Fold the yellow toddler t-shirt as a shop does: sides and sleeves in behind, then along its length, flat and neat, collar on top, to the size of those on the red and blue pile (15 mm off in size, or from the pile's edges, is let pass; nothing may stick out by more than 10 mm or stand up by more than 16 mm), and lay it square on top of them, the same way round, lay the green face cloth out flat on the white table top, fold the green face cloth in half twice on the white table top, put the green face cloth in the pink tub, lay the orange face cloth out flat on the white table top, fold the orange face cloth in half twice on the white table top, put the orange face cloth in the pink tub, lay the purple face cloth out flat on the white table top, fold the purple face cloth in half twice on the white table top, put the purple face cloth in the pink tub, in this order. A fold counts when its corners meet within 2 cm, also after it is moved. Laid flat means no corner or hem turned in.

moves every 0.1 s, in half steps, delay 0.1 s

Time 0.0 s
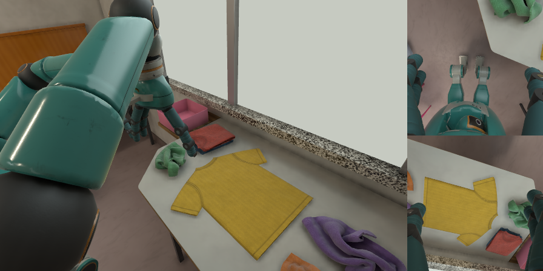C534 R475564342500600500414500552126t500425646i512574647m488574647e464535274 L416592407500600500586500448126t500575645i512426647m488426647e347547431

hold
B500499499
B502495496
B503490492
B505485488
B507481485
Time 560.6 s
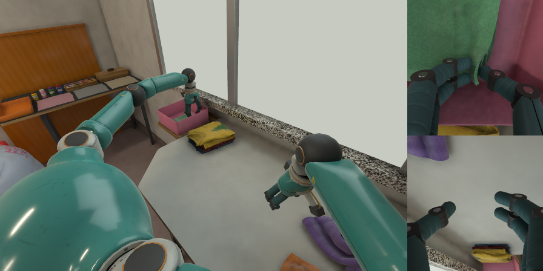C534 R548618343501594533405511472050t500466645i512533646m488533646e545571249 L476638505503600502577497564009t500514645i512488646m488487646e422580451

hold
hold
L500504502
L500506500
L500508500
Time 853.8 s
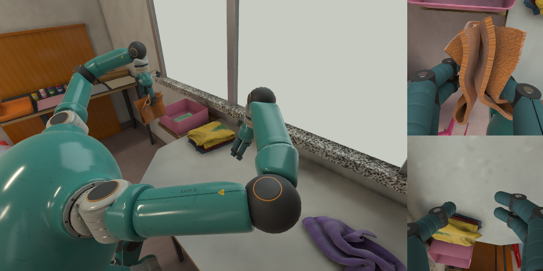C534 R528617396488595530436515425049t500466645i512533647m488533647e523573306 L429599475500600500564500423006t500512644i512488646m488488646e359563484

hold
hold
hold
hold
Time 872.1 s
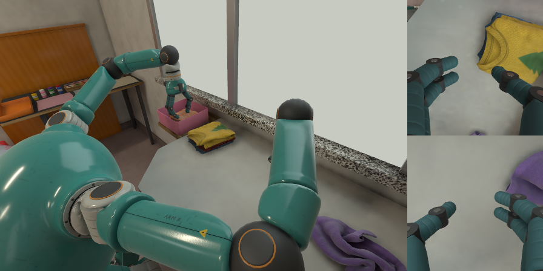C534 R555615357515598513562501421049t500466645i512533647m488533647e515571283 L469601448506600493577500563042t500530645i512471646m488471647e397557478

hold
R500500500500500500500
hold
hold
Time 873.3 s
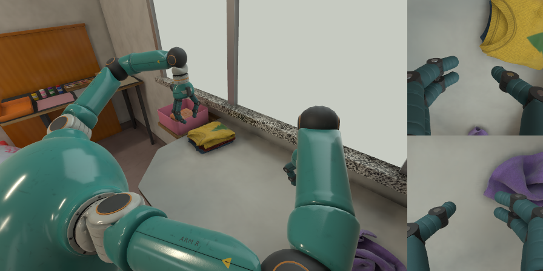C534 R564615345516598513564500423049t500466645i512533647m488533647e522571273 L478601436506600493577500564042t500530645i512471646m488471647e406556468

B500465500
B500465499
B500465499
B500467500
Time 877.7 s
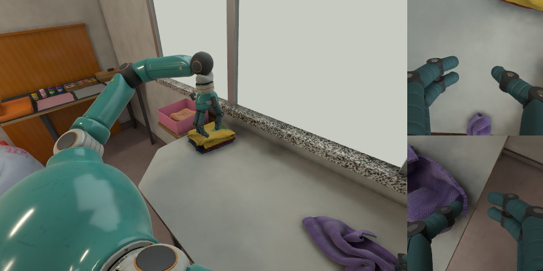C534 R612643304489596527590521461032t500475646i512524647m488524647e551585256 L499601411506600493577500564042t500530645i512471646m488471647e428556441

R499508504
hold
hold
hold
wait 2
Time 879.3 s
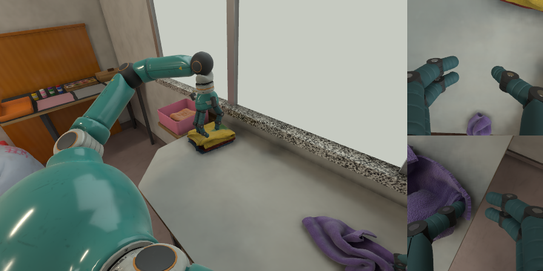C534 R611644305490596527590521461025t500479645i512521646m488520647e550584255 L499601411506600493577500564042t500530645i512471646m488471647e428556441

R494498501t500504500i500496500m500495500
R496496501t500505500i500495500m500495500
R498498502t500504500i500495500m500495500
R498498502t500504500i500495500m500495500
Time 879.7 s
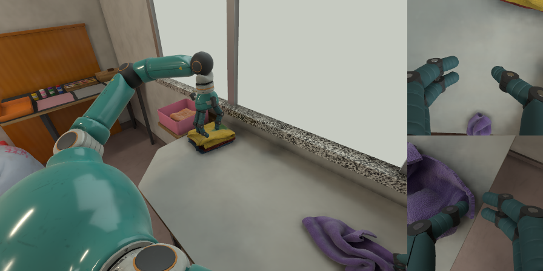C534 R610644305490596527590521461015t500484645i512517646m488515647e550583254 L499601411506600493577500564042t500530645i512471646m488471647e428556441

Rt500504500i500495500
Rt500502499i500499499m500498499
Rt500505498i500496498m500496498
Rt500504500i500496500m500495500
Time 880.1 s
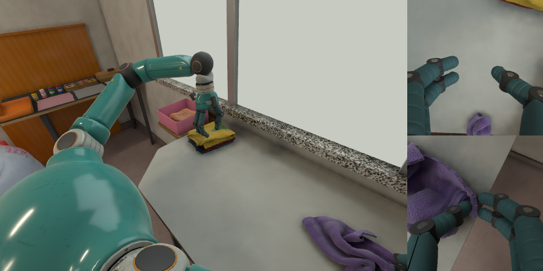C534 R610643305490596527590521461007t500488645i512512646m488511646e550583254 L499601411506600493577500564042t500530645i512471646m488471647e428556441

Rt500502501i500497501m500497501
Rt500502501i500498501m500498501
Rt500503500i500496500m500496500
Rt500504500i500495500m500495500
Rt500505500m500495500
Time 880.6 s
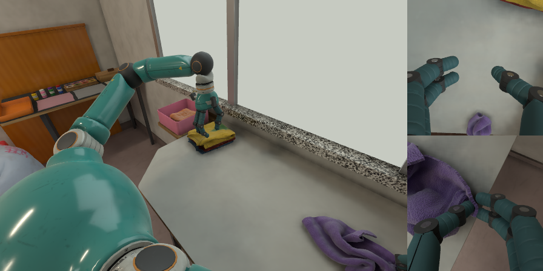C534 R610643305489596527590521461000t500491646i512509647m488507647e550583254 L499601411506600493577500564042t500530645i512471646m488471647e428556441

Rt500506500i500494500m500493500
Rt500501499i500493499m500494499
Rt500503498i500495499m500496498
Rt500509496i500494497m500492496
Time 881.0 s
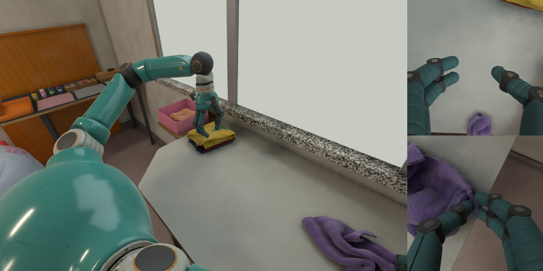C534 R610643305489596527590521461000t500490647i512506648m488505649e550583254 L499601411506600493577500564042t500530645i512471646m488471647e428556441

Rt500514495i500492496m500490495
Rt500516494i500490495m500488495
hold
hold
Rm500489495
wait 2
R500492500498500500500
R500484500
R498480502498500498500
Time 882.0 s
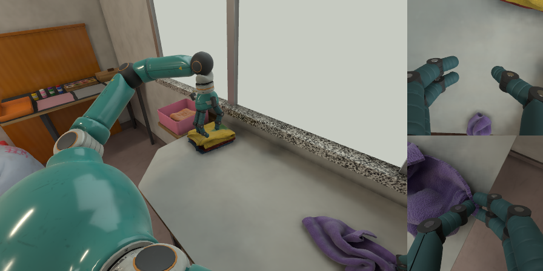C534 R610643305490596527590521461000t500492647i512506648m488504648e550583254 L499601411506600493577500564042t500530645i512471646m488471647e428556441

R498478502
R498476502496502497500
R498476502
R497474504498500500500
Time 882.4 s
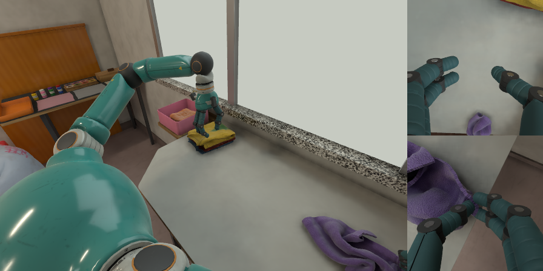C534 R610638305491596525590518461000t500492647i512506648m488504648e549581253 L499601411506600493577500564042t500530645i512471646m488471647e428556441

R498474502496500497500
R495472503
R493470503496500497500
R495472505
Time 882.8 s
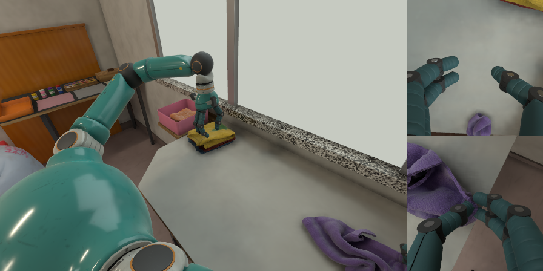C534 R609632306493597523590516460000t500492647i512506648m488504648e549579253 L499601411506600493577500564042t500530645i512471646m488471647e428556441

R495470505496500497500
R493468507496500497500
R491468506497500495500
R491468506497500495500
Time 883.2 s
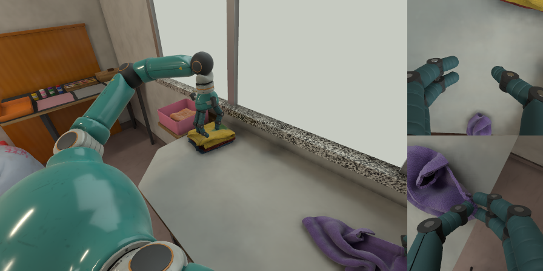C534 R608626307495598521591513460000t500492647i512506648m488504648e549577253 L499601411506600493577500564042t500530645i512471646m488471647e428556441

R489468506497502495500
R488466510497502495500
R486466511497500495500
R485466513497500495500
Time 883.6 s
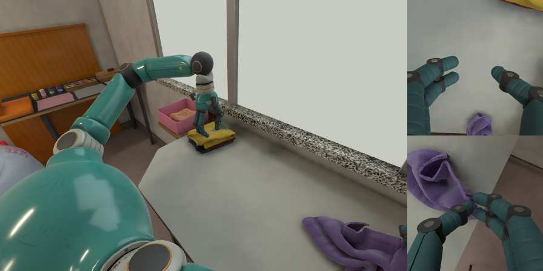C534 R606618309499598519591508458000t500492647i512506648m488504648e548575252 L499601411506600493577500564042t500530645i512471646m488471647e428556441

R486466511495500497500
R485466513495500495500
R483468513497500495500
R483468513497502495500
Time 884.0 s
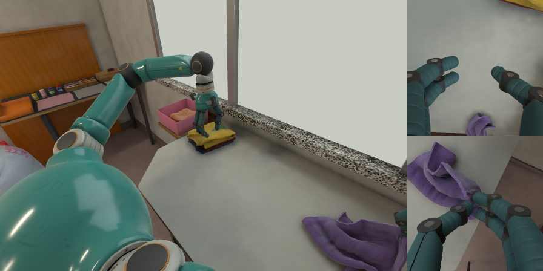C534 R602611311503599515591504458000t500492647i512506648m488504648e548573253 L499601411506600493577500564042t500530645i512471646m488471647e428556441

R483468513497502495500
R481468515
R481468515498500498500
R480468516
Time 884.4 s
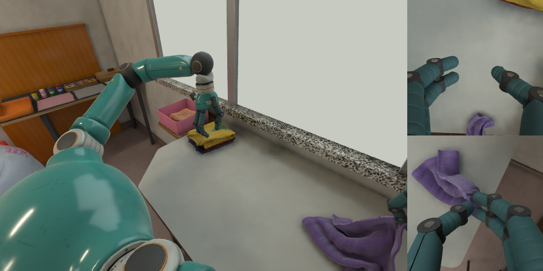C534 R599604314507599514590500457000t500492647i512506648m488504648e547571253 L499601411506600493577500564042t500530645i512471646m488471647e428556441

R480470516501500496500
R480470518e497486504
R478470518498500498500
R478472520498500498500
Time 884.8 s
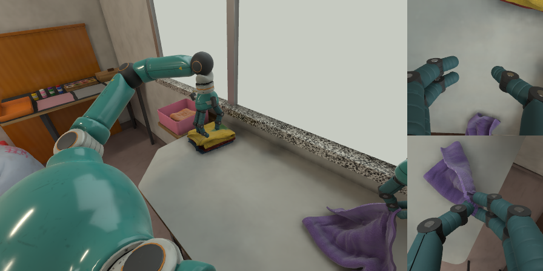C534 R594597318509599514590497457000t500492647i512506648m488504648e547569255 L499601411506600493577500564042t500530645i512471646m488471647e428556441

R478474520499500496500
R478474518
R478474518500500498500
R478476520501500496500
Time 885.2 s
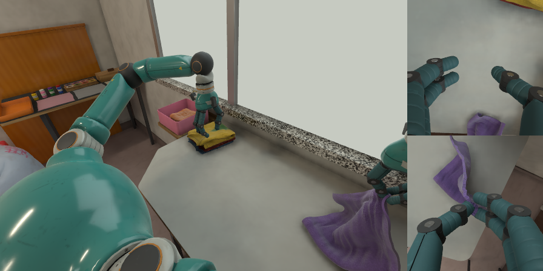C534 R590591322512598513590495457000t500492647i512506648m488504648e548567257 L499601411506600493577500564042t500530645i512471646m488471647e428556441

R480476520
R480478520498502498500
R478478520498500498500
R478480520500500498500
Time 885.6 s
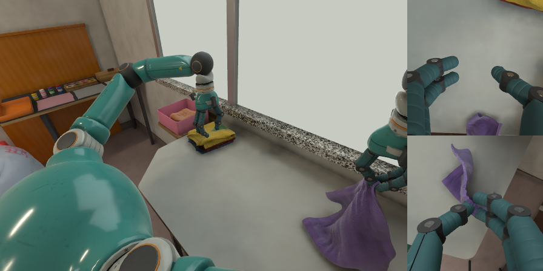C534 R585585326514598512590492457000t500492647i512506648m488504648e548565260 L499601411506600493577500564042t500530645i512471646m488471647e428556441

R480482518502500498500
R480484518502500498500
R480484518500500498500
R482486521500500498500
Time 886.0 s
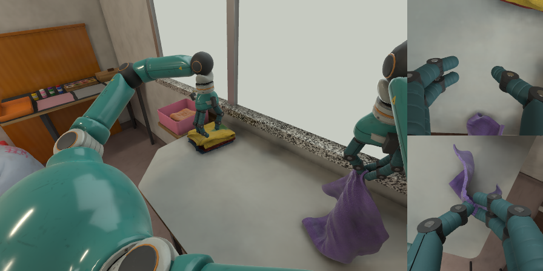C534 R580581330516598514590491457000t500492647i512506648m488504648e549564263 L499601411506600493577500564042t500530645i512471646m488471647e428556441

R482486519502500498500
R482486517502500498500e497488505
R482488517e496484507
R482490517500500498500e496486507
